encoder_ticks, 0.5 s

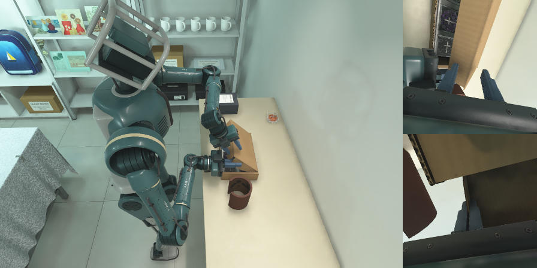R joints 16 28 -71 117 -63 -82 85, 431 -102 117, 99 -13 -4, 14 99 0, 2. L joints 81 7 -89 110 51 -96 6, 413 -60 169, 50 -4 -86, 86 -7 50, 45. Torso joints 472. Base. Camera 183 -682 960, 10 67 -73, 99 -14 0
2225,2371,1245,3384,1332,1120,3014,2,2969,2127,1030,3299,2632,956,2111,45,472,0,0,2048

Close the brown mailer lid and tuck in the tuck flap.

2222,2373,1244,3395,1342,1123,3016,22,2961,2241,1108,3340,2787,939,2031,45,472,0,0,2048
